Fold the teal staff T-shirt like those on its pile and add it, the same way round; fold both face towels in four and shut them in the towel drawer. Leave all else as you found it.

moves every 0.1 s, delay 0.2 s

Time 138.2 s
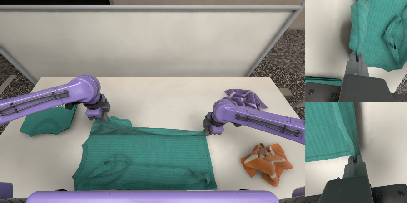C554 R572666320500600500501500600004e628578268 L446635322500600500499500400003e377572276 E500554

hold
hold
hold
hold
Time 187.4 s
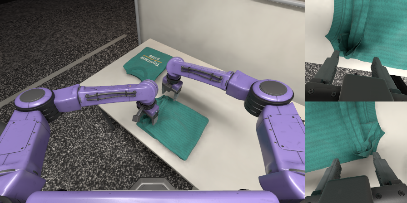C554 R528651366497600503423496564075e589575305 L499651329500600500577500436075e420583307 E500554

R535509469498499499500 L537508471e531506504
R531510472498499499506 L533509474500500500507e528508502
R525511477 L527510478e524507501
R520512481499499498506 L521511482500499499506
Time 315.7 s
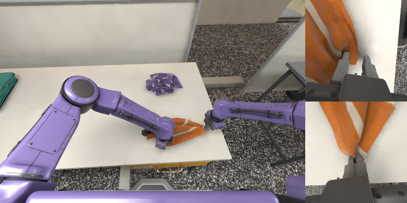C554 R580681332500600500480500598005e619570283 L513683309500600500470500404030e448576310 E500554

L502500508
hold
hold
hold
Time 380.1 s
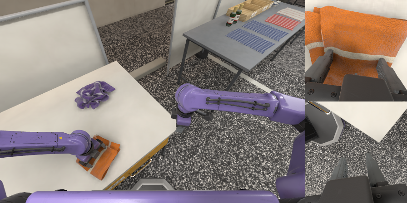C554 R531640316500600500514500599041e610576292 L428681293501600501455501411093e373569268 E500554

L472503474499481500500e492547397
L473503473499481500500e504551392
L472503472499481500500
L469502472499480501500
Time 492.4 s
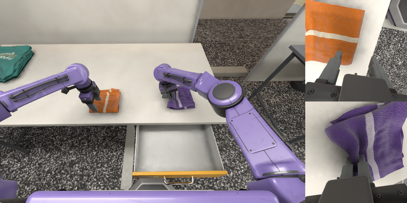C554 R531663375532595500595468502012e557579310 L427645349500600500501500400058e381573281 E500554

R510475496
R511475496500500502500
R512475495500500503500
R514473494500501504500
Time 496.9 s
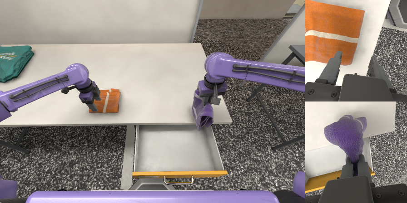C554 R563624335516599501599484502012e615550283 L427645349500600500501500400058e381573281 E500554

R508502459499500497500
R508505460500500497500
R507508461500500497500
R507511464500500497500
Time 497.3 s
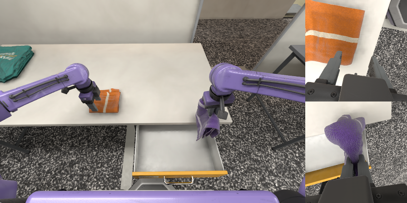C554 R566625321519598500598481502012e622551274 L427645349500600500501500400058e381573281 E500554

R506514467499500496500
R506516472499500496500e506509493
R505518478500500496500e505509496
R505521484500500496500e502510501
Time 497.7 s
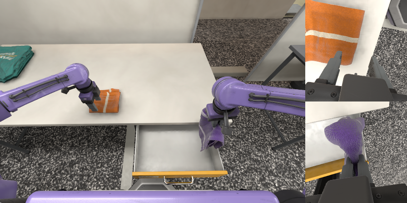C554 R568628312522598501598478502012e625552269 L427645349500600500501500400058e381573281 E500554

R504525488500500495500
R504531492500500495500
R503535494500500495500
R502537496500500495500
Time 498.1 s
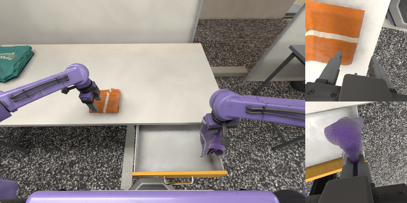C554 R569636306526596500596474501012e625556270 L427646349500600500501500400058e381573281 E500554

R502535497500500495500e490509521
R502532498
R501529499500500497500
R500525499501500497500
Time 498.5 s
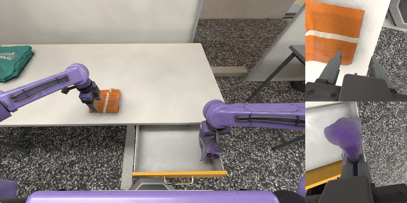C554 R570646305531595500595469501012e623557275 L427646349500600500501500400058e381573281 E500554

R500523500501500497500
R500520500500500497500
R500518500500500497500
R500512500
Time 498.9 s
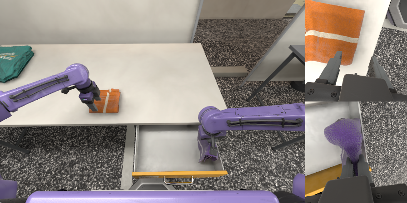C554 R570654305533594500594467501012e620560280 L427646349500600500501500400058e381573281 E500554

R500507499
hold
hold
hold
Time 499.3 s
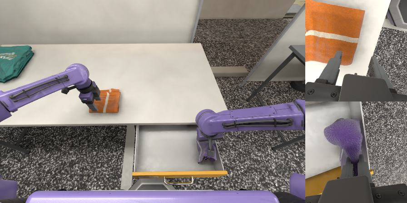C554 R570658305535594500594465501012e618561283 L427646349500600500501500400058e381573281 E500554

hold
hold
hold
R497502500500499498500
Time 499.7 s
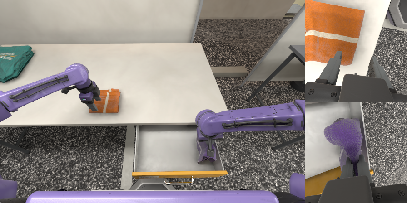C554 R570659305535594500594465501012e618561283 L427646349500600500501500400058e381573281 E500554

R493505500500500497500
R489508500500500496500
R487509500
R486509500500500497500e483504519
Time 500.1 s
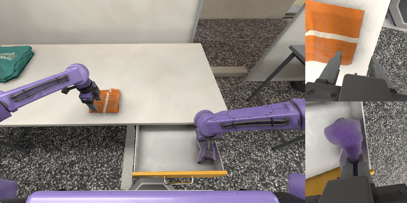C554 R569659305536593500593464501012e617561285 L427646349500600500501500400058e380573281 E500554

R486509500500499497500
R486510500500499497500
R485511500500500497500
R484512500500500497500
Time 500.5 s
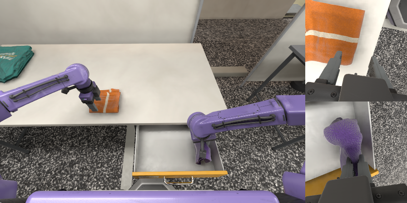C554 R565662305539592500592461501012e611562291 L427646349500600500501500400058e381573281 E500554

R483512500500500496500
R483512499500500496500
R482512499500500496500
R482513499500500496500e475513516
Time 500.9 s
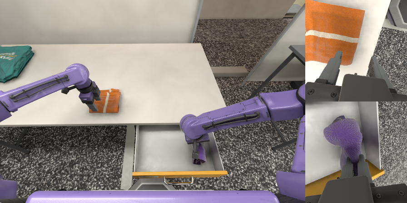C554 R560666305542591500591458501012e604564297 L427646349500600500501500400058e381573281 E500554

R482513500e476514514
R483515500500500497500e476514513
R483515500500499497500
R483516500501499496500
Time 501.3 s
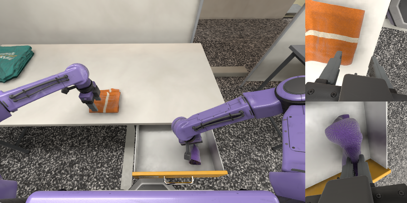C554 R554670305545589500589455501012e596567302 L427646349500600500501500400058e381573281 E500554

R483517499
R483517499501500497500
R484517500500500497500
R484517500500500497500
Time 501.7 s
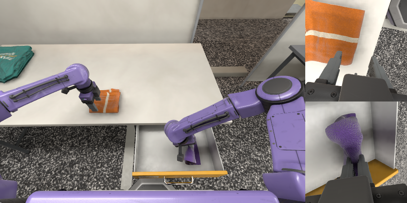C554 R549675305548588501588452501012e587571306 L427646349500600500501500400058e381573281 E500554

R485517500500500497500e477518505
R486517499500500497500
R487517499500500497500
R488516499500500497500
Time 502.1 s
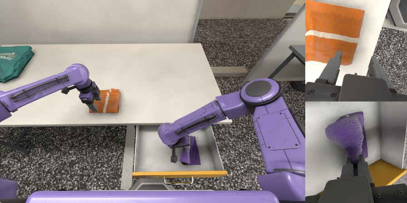C554 R543681305550586500586450501012e578577309 L427646349500600500501500400058e381573281 E500554

R489516500500499497500
R490516500500499497500
R490516500500500497500
R491516499500500497500e485516499
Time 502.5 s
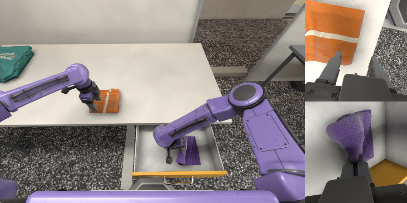C554 R540686304552585501585448501012e573581309 L427646349500600500501500400058e381573281 E500554

R492514500
R494511499
R497506500
hold
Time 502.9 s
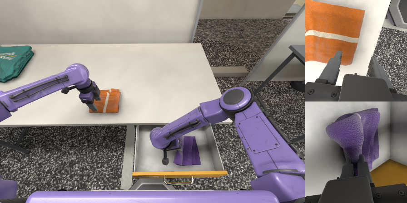C554 R538691304554584500584446501012e568586309 L427646349500600500501500400058e381573281 E500554

R500500500500500499500
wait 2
R502503500500500498500
R504506500
R505508500500500497500
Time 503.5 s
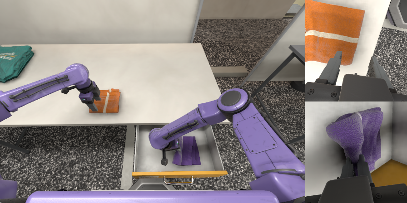C554 R537692304555584501584445501012e567587309 L427646349500600500501500400058e381573281 E500554

R506508500
R507506500
R509504500
R510503500
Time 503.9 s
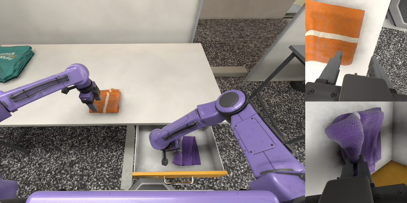C554 R538694304556583500583444501012e566588309 L427646349500600500501500400058e381573281 E500554

R511502500500500498500
R512502500
R513501500e509501499
R514501500
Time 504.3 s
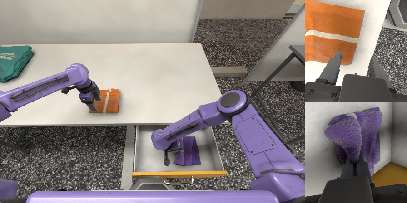C554 R541695305557582501582443501012e567589309 L427646349500600500501500400058e381573281 E500554

R516501500
R517501500500499498500
R518501500
R519500500
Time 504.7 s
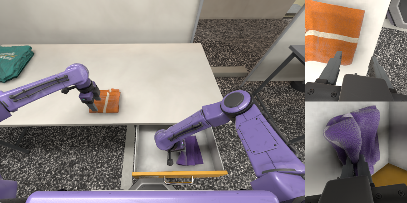C554 R545695305557582500582443501012e570589308 L427646349500600500501500400058e381573281 E500554

R519500500
R515500501
hold
hold
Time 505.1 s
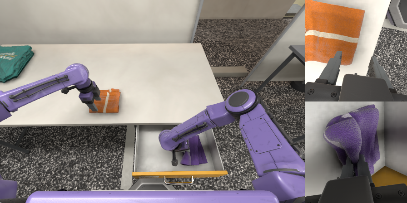C554 R551695305558581501581442501012e574587308 L427646349500600500501500400058e381573281 E500554

hold
hold
R504500500500500498500e503502499
R507501500
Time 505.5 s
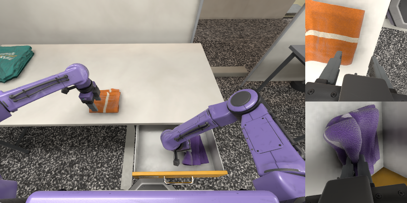C554 R552695305558581501581442501012e575587308 L427646349500600500501500400058e381573281 E500554

R509501500
R510501500500500498500
R510501500500500497500
R511501500
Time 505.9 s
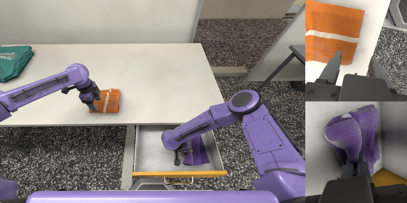C554 R554696305559581501581441501012e576587308 L427646349500600500501500400058e381573281 E500554

R511501500500500497500
R511501500500500497500
R511501500
R511501500500500497500
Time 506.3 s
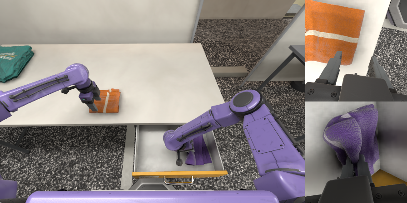C554 R557696305561580501580439501012e577587308 L427646349500600500501500400058e381573281 E500554

R510501500
R510501500500500497500
hold
R505501500
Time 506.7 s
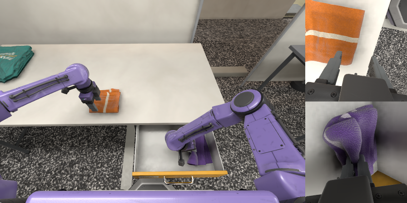C554 R560696305562578501578438501012e578587307 L427646349500600500501500400058e381573281 E500554

hold
hold
hold
R503501500e506503498
R505500500e507501498
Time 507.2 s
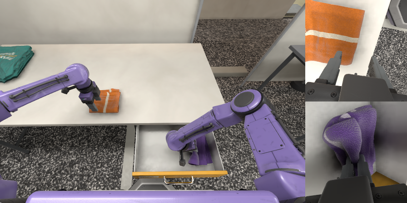C554 R562696305563578501578437501012e578587307 L427646349500600500501500400058e381573281 E500554

R507500499e508500498
R508500500e505499499
hold
hold
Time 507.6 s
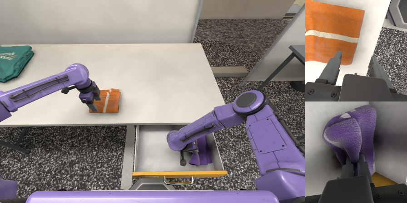C554 R563696305563578501578437501012e580587307 L427646349500600500501500400058e381573281 E500554

hold
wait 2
R503499500500500500510
R504497500500500500520
R504495500
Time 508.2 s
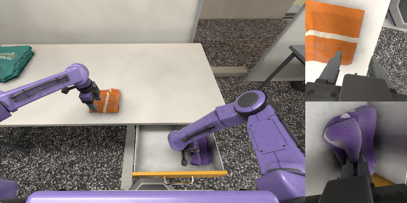C554 R564696305563578501578437501012e581587307 L427645349500600500501500400058e381573281 E500554

R503493500
R500491500500500501500
R496490500500500503500
R490488500500500504500
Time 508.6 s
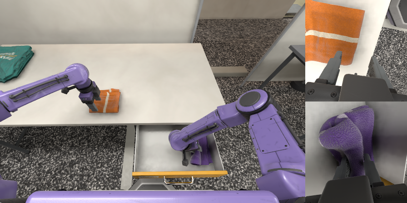C554 R565695305563578501578437501032e582585307 L427646349500600500501500400058e381573281 E500554

R485487499500500505503
R482485500500500504500
R481483499500500504500
R483482500500500504500e504490500
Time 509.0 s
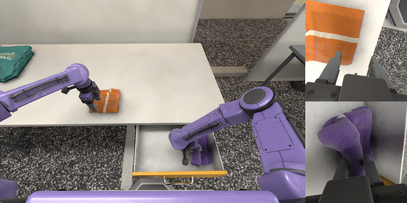C554 R563691305560580501580440501035e583582307 L427645349500600500501500400058e381573281 E500554

R485480499499500505500e507488499
R489479498499498507500
R492476496498496510500
R494473492497495512500
